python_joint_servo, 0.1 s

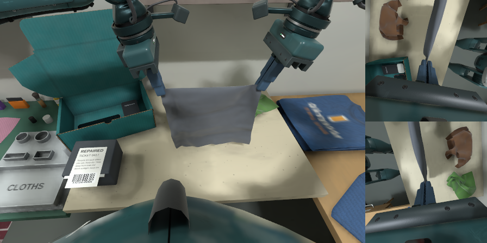R joints 114 55 -102 105 -65 84 -41, 439 -207 251, 0 24 -97, 100 0 0, 2. L joints 108 28 -94 98 -69 79 -19, 439 30 247, 0 -23 -97, -100 -1 0, 2. Torso joints 432. Base. Head -3 48. Camera 108 -4 499, 67 -4 -74, -5 -100 0
right.servo_j([1.991, 0.956, -1.772, 1.827, -1.140, 1.466, -0.719])
right.gripper.move(0.002)
left.servo_j([1.881, 0.481, -1.640, 1.717, -1.211, 1.385, -0.335])
left.gripper.move(0.002)
torso.move(0.432)
base.move(0.000, 0.000, 0.000)
head.move(-0.053, 0.838)

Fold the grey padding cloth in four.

right.servo_j([1.966, 0.932, -1.769, 1.724, -1.146, 1.483, -0.793])
left.servo_j([1.862, 0.416, -1.640, 1.600, -1.216, 1.396, -0.387])
left.gripper.move(0.005)
